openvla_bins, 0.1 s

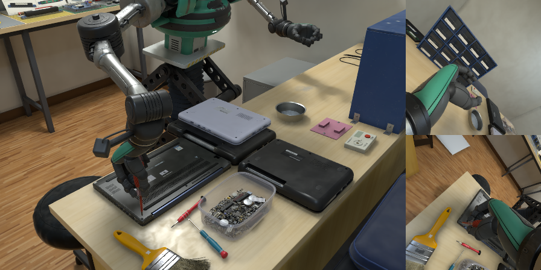R -132 115 764, 24 87 44, -75 -11 65, 10, tips 16 33 124, 25 58 125, 5 56 125, -10 44 56, -22 42 50. L 373 -357 1317, -19 52 -83, -98 -5 20, 42, tips 15 -18 124, 23 -75 126, 6 -75 125, -10 -40 66, -21 -39 60. Base. Camera 584, -2 -86 -51

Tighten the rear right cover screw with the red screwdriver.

128 128 129 127 94 108 2 128 128 128 128 128 128 128 128 128 128 128 128 128 128 128 128 128 128 128 128 128 112 128 128 128 128 128 128 128 128 128 128 128 128 128 128 128 128 128 128
